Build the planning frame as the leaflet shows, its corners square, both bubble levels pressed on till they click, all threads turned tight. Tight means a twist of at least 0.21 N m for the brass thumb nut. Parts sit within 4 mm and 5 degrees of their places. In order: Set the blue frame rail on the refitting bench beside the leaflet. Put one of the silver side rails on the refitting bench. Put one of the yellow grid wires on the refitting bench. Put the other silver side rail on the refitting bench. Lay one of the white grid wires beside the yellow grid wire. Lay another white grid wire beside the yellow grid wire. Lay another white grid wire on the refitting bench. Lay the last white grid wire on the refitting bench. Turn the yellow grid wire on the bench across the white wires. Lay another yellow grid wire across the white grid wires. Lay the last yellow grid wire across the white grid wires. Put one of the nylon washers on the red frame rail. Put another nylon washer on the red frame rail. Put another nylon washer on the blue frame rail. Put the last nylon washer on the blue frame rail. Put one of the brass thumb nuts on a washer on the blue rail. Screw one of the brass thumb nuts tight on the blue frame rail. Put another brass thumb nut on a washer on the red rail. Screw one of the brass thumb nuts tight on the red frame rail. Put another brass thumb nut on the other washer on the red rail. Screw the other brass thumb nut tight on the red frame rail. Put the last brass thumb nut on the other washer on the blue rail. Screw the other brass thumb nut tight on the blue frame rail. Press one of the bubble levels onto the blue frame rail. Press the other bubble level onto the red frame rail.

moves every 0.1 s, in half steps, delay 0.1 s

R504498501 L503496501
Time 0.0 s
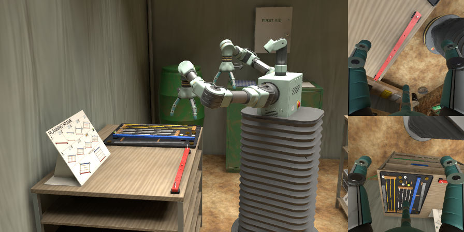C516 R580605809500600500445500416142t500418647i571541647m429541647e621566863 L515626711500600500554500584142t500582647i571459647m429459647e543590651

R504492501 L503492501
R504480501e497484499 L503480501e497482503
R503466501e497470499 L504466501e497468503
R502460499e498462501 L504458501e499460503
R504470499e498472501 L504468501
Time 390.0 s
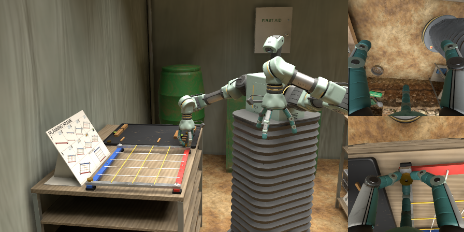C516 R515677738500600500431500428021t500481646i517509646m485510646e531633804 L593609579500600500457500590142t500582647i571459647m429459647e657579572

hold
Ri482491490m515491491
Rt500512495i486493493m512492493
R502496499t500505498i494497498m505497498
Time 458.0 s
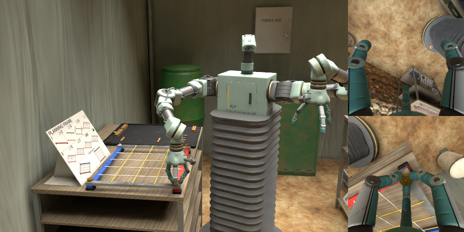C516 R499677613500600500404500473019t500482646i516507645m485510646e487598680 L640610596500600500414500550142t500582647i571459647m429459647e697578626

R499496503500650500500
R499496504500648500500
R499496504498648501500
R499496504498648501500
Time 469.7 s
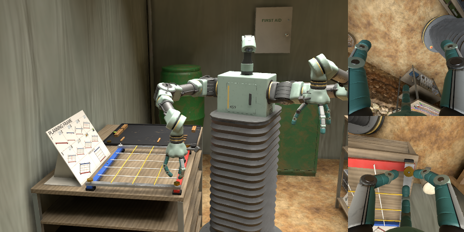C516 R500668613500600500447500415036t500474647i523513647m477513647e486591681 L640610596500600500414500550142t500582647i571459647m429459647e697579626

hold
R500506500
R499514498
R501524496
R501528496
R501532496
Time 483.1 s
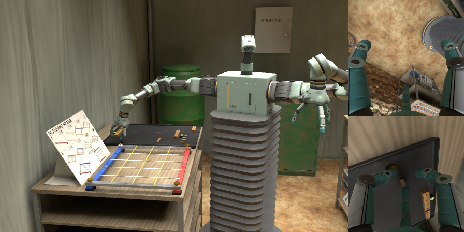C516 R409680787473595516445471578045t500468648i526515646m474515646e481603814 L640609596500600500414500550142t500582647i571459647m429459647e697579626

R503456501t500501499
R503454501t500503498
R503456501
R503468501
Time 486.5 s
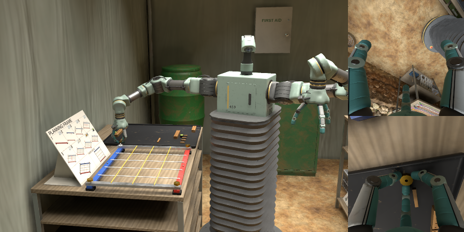C516 R413686781500600501434499575025t500481646i518510646m482511646e474601806 L640609596500600500414500550142t500582647i571459647m429459647e697579626

Rt500519490i476486485m524486485
R502490499m524487485
R502480499i478488486
R503462501
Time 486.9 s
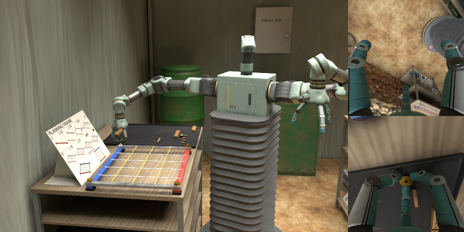C516 R413685781500600501434499575020t500483645i516508645m483509645e474601806 L640609596500600500414500550142t500582647i571459647m429459647e697579626

R503444501
R503430501
R503420501e511490513
R503422501e510494511
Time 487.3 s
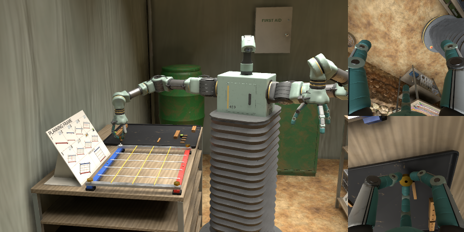C516 R413677781499600500434499575020t500483645i516508645m483509645e475600808 L640609596500600500414500550142t500582647i571459647m429459647e697579626

R503432501
R502454499
hold
hold
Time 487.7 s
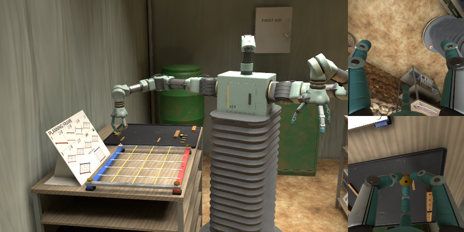C516 R413667781499600500434499575020t500483645i516508645m483509645e477599810 L640609596500600500414500550142t500582647i571459647m429459647e697579626

hold
hold
R505496477500498500500
R509496451500494500500
R512496414498490501500
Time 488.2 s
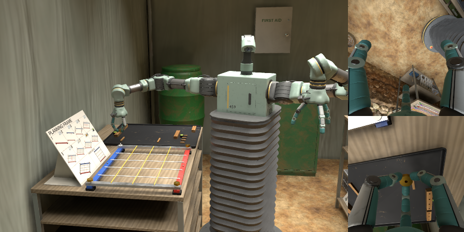C516 R413667780500600501434499575020t500483645i516508645m483509645e477599810 L640609596500600500414500550142t500582647i571459647m429459647e697579626

R515496392498488501500
R518498379497488499500
R519498376499488498500
R517500391500490500500
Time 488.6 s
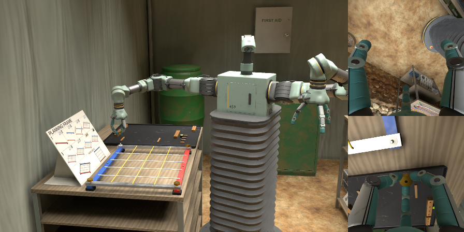C516 R415667765500600500430500571020t500483645i516508645m483509645e473598805 L640609596500600500414500550142t500582647i571459647m429459647e697579626

R515498411500490500500
R512498446
hold
R504498492
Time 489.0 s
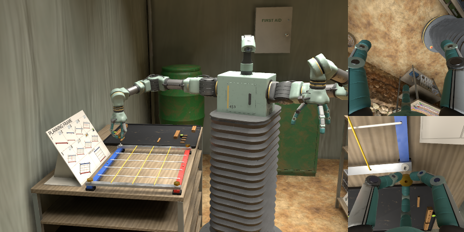C516 R417667749500600500426500567020t500483645i516508645m483509645e468598797 L640609596500600500414500550142t500582647i571459647m429459647e697579626

hold
hold
hold
R501504502
R501512502
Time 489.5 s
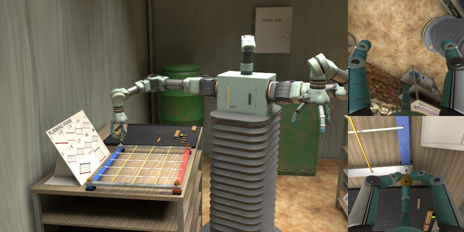C516 R417668748500600500425500567020t500483645i516508645m483509645e467597796 L640609596500600500414500550142t500582647i571459647m429459647e697579626

R501522502
R503526501
R503524501
R503520501498496501500
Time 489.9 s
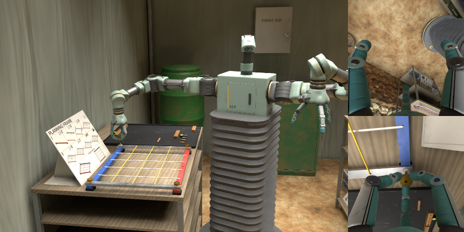C516 R417671748500600500425500567020t500483645i516508645m483509645e467598796 L640609596500600500414500550142t500582647i571459647m429459647e697579626

R503516501500470500500i478489487m524486485
R503512501500438500500
R503508501500412500500
R503508501498402501500t499515492i481491489m521488487
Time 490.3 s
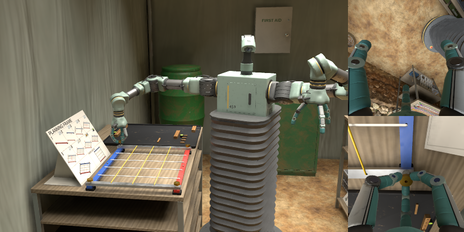C516 R417674748500600500418500557020t500483645i515509645m483509645e467598795 L640609596500600500414500550142t500582647i571459647m429459647e697579626

R503508501498400501500t499512494i485492492m519490490
R503508501501404502500t499514493i482491490m521489488
R503504501501430502500t499516492i480489488m523487486
Rt499517491i479489487m525487485
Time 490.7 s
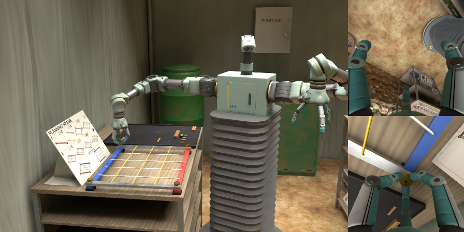C516 R417676748500600500400500506020t500483645i515509645m482509645e467598795 L640609596500600500414500550142t500582647i571459647m429459647e697579626

Rt499515492i482490489m522488487
Rt499513494i485492491m520490489
Rt499511495i487493493m518491491
Rt499511495
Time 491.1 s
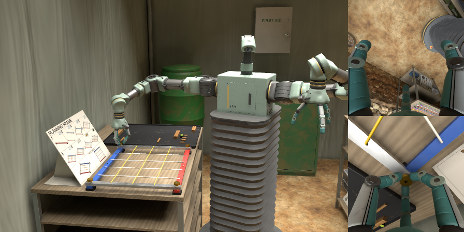C516 R417677748500600500401500489021t500483645i515509645m482509645e467598795 L640609596500600500414500550142t500582647i571459647m429459647e697579626

R502498499500526500500t499512494
R500498500500572500500
R500498500500618500500
R500498500500646500500t499514493i484491491m521490488
R498498501498656501500t499512494i486493492m518491490
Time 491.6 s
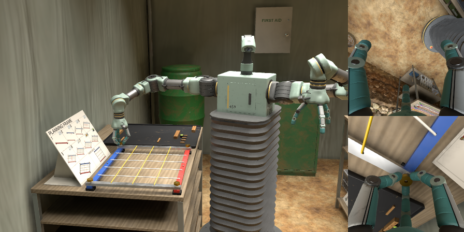C516 R417677748500600500402500518021t500483645i516509645m483509645e466598795 L640609596500600500414500550142t500582647i571459647m429459647e697579626

R498498501498658501500t499514493i483492491m520489488
R499498503498658501500t499516492i481490489m522487486
R499498503500658500500t499517491i478489487m524486484
R499498503500658500500t499517491
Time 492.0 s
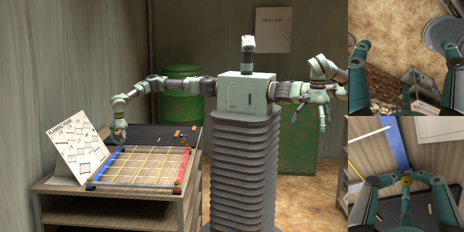C516 R417677748500600500450500587020t500483645i516508645m483510645e466597795 L640609596500600500414500550142t500582647i571459647m429459647e697579626

R501498502500660500500t499517491
R501498504500660500500t499517491
R501498504500660500500
R501498504500658500500
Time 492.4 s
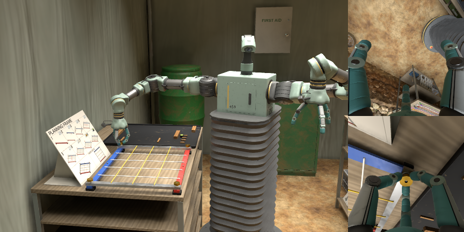C516 R417677748500600500545500589020t500483645i516508645m483510645e466597795 L640609596500600500414500550142t500582647i571459647m429459647e697579626

R503498503500658500500
R503498503500658500500
R503498503500660500500e500508500 Le499500498
R505498503500660500500
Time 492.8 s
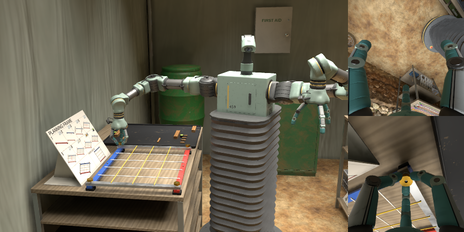C516 R417677749500600500594500533020t500483645i516508645m483510645e466597795 L640609596500600500414500550142t500582647i571459647m429459647e697579626

R505496503500660500500
R504498501500658500500
R504498501500658500500
R504498501500658500500
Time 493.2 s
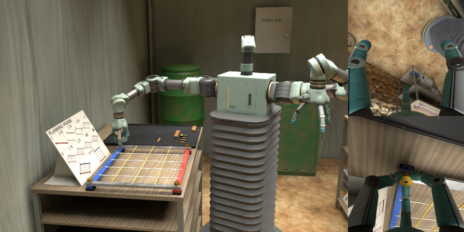C516 R417677749500600500579500439020t500483645i516508645m483509645e467598795 L640609596500600500414500550142t500582647i571459647m429459647e697579626

R504498499500660500500
R504498499499660498500
R504498499499660498500
R504498499500658500500
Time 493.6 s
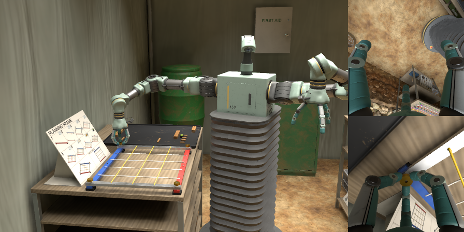C516 R417677749500600500514500401020t500483645i516508645m483509645e467598795 L640609596500600500414500550142t500582647i571459647m429459647e697579626

R503498497500658500500
R501496497500632500500
R502496499500586500500t499517491i479491488m525485484
hold
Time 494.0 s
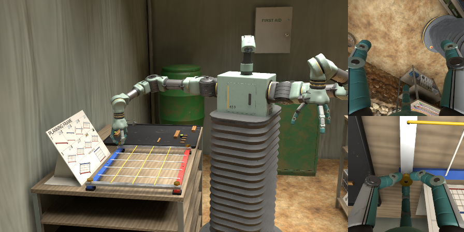C516 R418677749500600500434500425020t500483645i516508645m483509645e467598795 L640609596500600500414500550142t500582647i571459647m429459647e697579626

Rt499512494i485494492m518489489
Rt499511495i486495494m518489490
Rt499511495
Rt499509496i489496495m514492493
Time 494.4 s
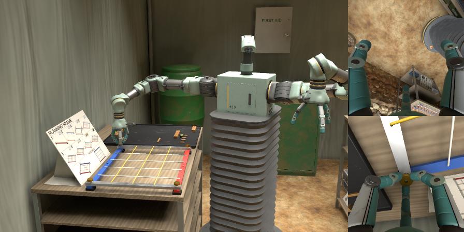C516 R417677748501600500422501438020t500483645i516509645m483509645e466598795 L640609596500600500414500550142t500582647i571459647m429459647e697579626

Rt500503499i496498498m505497498
R502494499t500499500i501500500m499500500
R500494500t500498500i502501500m498501500
R501492502500492500500t500497500i502501500m498501500
R501494502498452501500t500497499i503502499m498502499
R501494504498404501500m499501500
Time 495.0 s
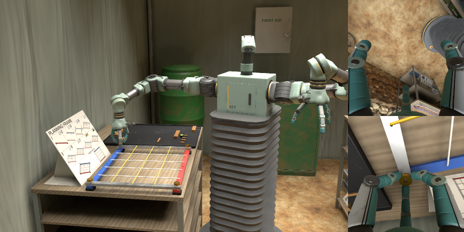C516 R417676748501600500422500437026t500479646i518510646m480510646e466597795 L640609596500600500414500550142t500582647i571459647m429459647e697579626

R503496503500364500500t500498500i502501500
R501496502500346500500t500497501i502502501m499501501
R501498502501342502500t500497501i502502501m499501501
R501498502500340500500m499501501
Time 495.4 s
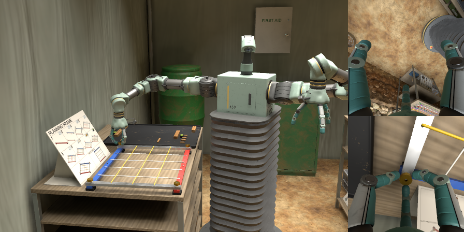C516 R417676749501600500473500404031t500476646i520511645m479512646e467597795 L640609596500600500414500550142t500582647i571459647m429459647e697579626

R501498502500340500500i502501501
R501496502500340500500t500499500m499501500
R501498502500340500500
R501498502498340501500
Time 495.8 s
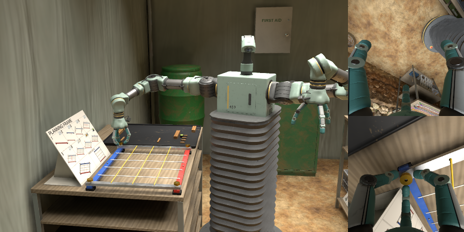C516 R417676749501600500557500418035t500474646i522513646m478512647e466597795 L640609596500600500414500550142t500582647i571459647m429459647e697579626

R501498502500338500500
R500498500500338500500
R500496500500338500500
R502498499498340501500
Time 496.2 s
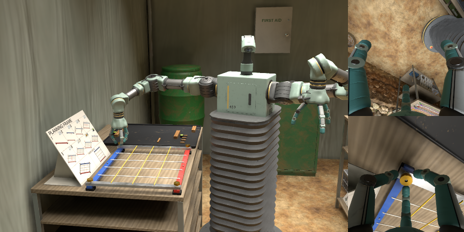C516 R417676749500600500600500493036t500474646i523513647m477513646e466597795 L640609596500600500414500550142t500582647i571459647m429459647e697579626

R502498499498340501500
R502498499498340501500
R502498499500340500500
R502496499500340500500
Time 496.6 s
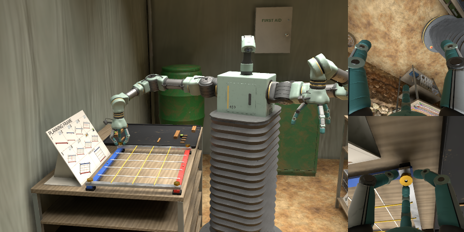C516 R417676749500600500568500573036t500474646i523513647m477513646e466596795 L640609596500600500414500550142t500582647i571459647m429459647e697579626

R502498499500340500500e500508500 Le499500498
R502496499498340501500
R504498501498340501500
R504498501500340500500t500503500i496498500m503498500
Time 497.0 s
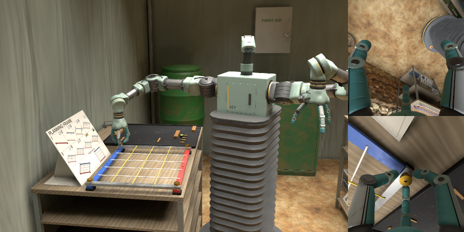C516 R417676748500600500486500599036t500474646i523513647m477513646e466597794 L640609596500600500414500550142t500582647i571459647m429459647e697579626

R504498501501338502500t500509500m504498500
R503498501500338500500t500504500i496498500m504498500
R503498501500338500500t500504500i496498500m504498500
R503498501500348500500t500499500i496497500m500500501
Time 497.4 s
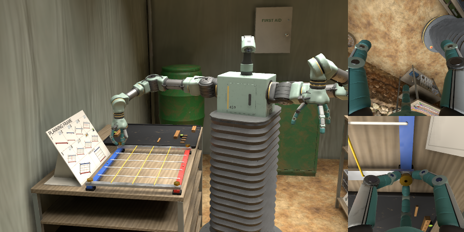C516 R417676748500600500414500551028t500480646i519511647m480511646e466597795 L640609596500600500414500550142t500582647i571459647m429459647e697579626

R503498501500390500500t500503499i496498498m504498498
R503496501500446500500t500509496i490494494m511494494
R501496502500526500500t500515493i485491491m518490490
R501496502500590500500t500515493i485491491m518490490
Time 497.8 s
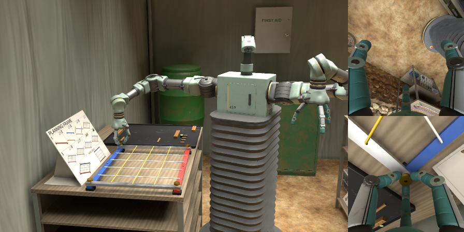C516 R417677748500600500401500486023t500480646i516509646m482510646e466597795 L640609596500600500414500550142t500582647i571459647m429459647e697579626

R501496502500636500500t500512495i488493494m514492493
R500496500500654500500t500510496i488496495m511491494
R500496500501660502500t500509496i489497495m509491495
R500496500501660502500t500511496i486496494m511490494
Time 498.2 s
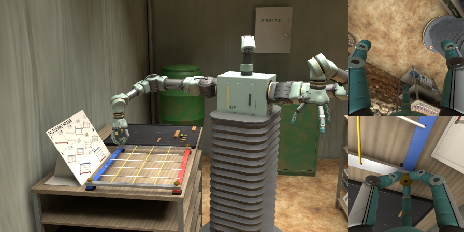C516 R417677748501600500410501543021t500482646i516507645m484511646e466597794 L640609596500600500414500550142t500582647i571459647m429459647e697579626

R501496502501660502500t500512494i485495492m514489492
R501496502500660500500t500514493i484493491m516488490
R501496502498662501500
R501496504500662500500
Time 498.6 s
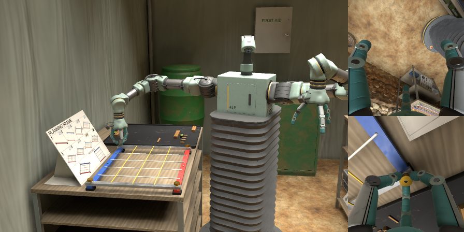C516 R417677748500600500476500597021t500482646i515508645m483510646e466596794 L640609596500600500414500550142t500582647i571459647m429459647e697579626

R501496504500662500500t500513494i484494492
R503496503500660500500
R503496503500660500500e500508500 Le499500498
R503496501501660502500
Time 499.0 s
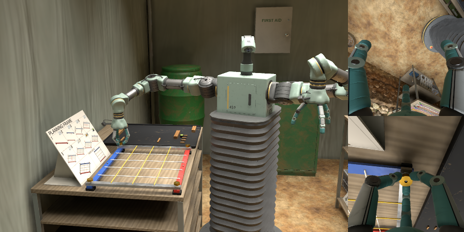C516 R417677749500600500561500579021t500482646i515508645m483510646e466596794 L640609596500600500414500550142t500582647i571459647m429459647e697579626

R503496501500662500500
R503496501500662500500m515487490
R504496501500662500500
R504496501500660500500
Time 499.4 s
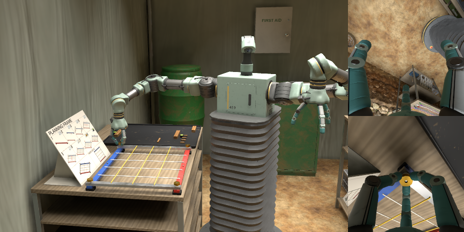C516 R417677749500600500600500502021t500482645i515508645m483510646e466597795 L640609597500600500414500550142t500582647i571459647m429459647e697579626

R504496501500660500500
R504496499500660500500
R502496499500662500500
R502496499500662500500
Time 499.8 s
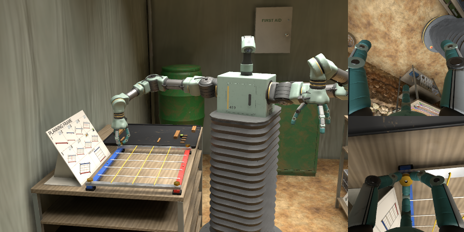C516 R417677749500600500565500424021t500482646i515508645m483510646e466597795 L640609596500600500414500550142t500582647i571459647m429459647e697579626

R502496499500662500500
R502496499500662500500
R502496499500660500500
R500496500500652500500t500513493i484495492m514486491
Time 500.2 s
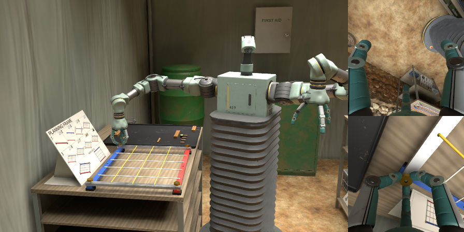C516 R417677749500600500481500402021t500482646i515508645m483510646e466597795 L640609596500600500414500550142t500582647i571459647m429459647e697579626

R500496500500612500500
hold
hold
hold
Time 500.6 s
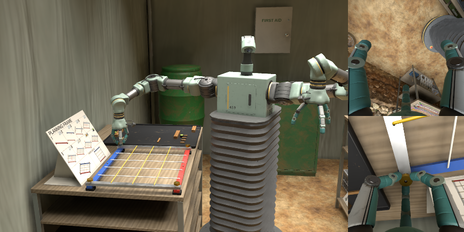C516 R417677748501600500423501436021t500482646i515509645m482509646e466597795 L640609596500600500414500550142t500582647i571459647m429459647e697579626

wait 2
R501494502t500507497i492497497m508494496
Rt500499500i499500500m501500500
R501492502t500499500i501501500m499501500
R501494502500492500500t500498500i502502500m498501500
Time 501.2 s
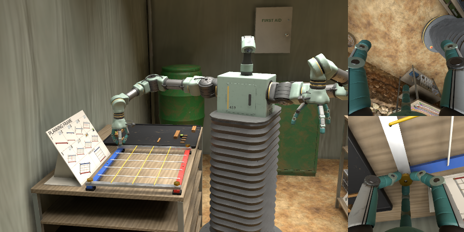C516 R417677748501600500421501438023t500480646i516509646m482510646e466597795 L640609596500600500414500550142t500582647i571459647m429459647e697579626

R503494501498452501500t500497499i503502499m497501499
R503496501498402501500m497501500
R503496501500364500500t500498500i502501500
R503498503500346500500t500498501i503502501m498501501
